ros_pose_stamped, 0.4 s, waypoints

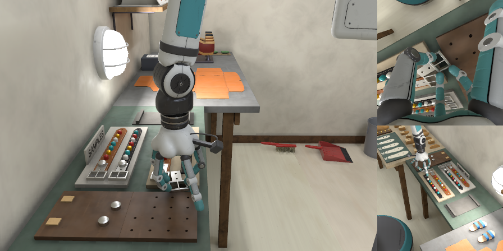R 443 248 22, 3 -5 -100, 81 58 -1, 37, tips 0 -25 146, 107 -35 135, 16 22 147, -16 22 146, -106 -34 135. Base. Camera 134 798 437, 41 -82 -40, -90 -44 -1
pose: {position: {x: 0.4428, y: 0.2478, z: 0.0224}, orientation: {x: 0.458, y: 0.888, z: -0.015, w: 0.023}}
gripper: {position: 0.0365}
thumb: {thumb_x: 0.0000, thumb_y: -0.0250, thumb_z: 0.1457}
index: {index_x: 0.1068, index_y: -0.0347, index_z: 0.1348}
middle: {middle_x: 0.0160, middle_y: 0.0216, middle_z: 0.1465}
ring: {ring_x: -0.0161, ring_y: 0.0216, ring_z: 0.1462}
little: {little_x: -0.1057, little_y: -0.0343, little_z: 0.1348}
base: {forward: 0.0000, left: 0.0000, turn_left: 0.000}

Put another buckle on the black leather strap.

pose: {position: {x: 0.4421, y: 0.2477, z: 0.0242}, orientation: {x: 0.458, y: 0.889, z: -0.014, w: 0.019}}
gripper: {position: 0.0223}
thumb: {thumb_x: 0.0000, thumb_y: -0.0120, thumb_z: 0.1398}
index: {index_x: 0.1077, index_y: -0.0347, index_z: 0.1338}
middle: {middle_x: 0.0080, middle_y: 0.0105, middle_z: 0.1406}
ring: {ring_x: -0.0081, ring_y: 0.0116, ring_z: 0.1412}
little: {little_x: -0.1028, little_y: -0.0339, little_z: 0.1378}
base: {forward: -0.0002, left: -0.0008, turn_left: 0.000}
